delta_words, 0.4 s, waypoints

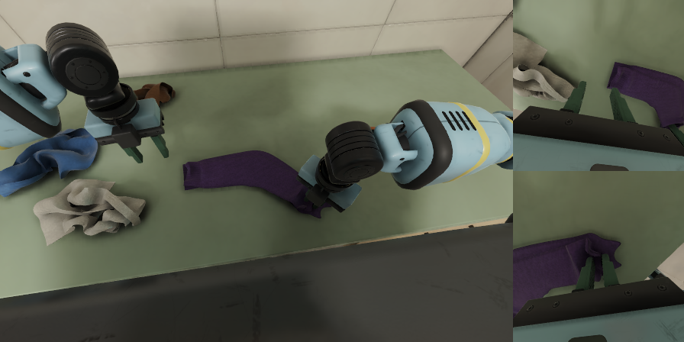R 136 464 207, -5 100 6, 75 8 -65, 15. L -229 368 273, 1 100 0, 97 -1 25, 45. Base. Head -8 58. Camera 1281, 0 85 53, 100 0 0

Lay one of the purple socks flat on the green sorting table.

R right 3 up 14 near 2 tipaway 2 tipleft 2 open 29 L right 0 tipaway 0 B500500500 E500500
